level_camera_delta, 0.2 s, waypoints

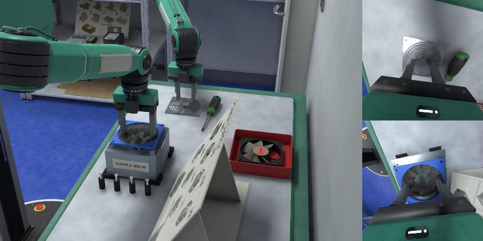R -121 673 1068, 1 100 0, 98 -1 -22, 73. L 13 748 1399, 0 100 0, 98 0 -22, 42. Base. Camera 795, 0 52 86, 100 0 0

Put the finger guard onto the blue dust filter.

R500503500500500500504 L500499499500499500500 B500500500
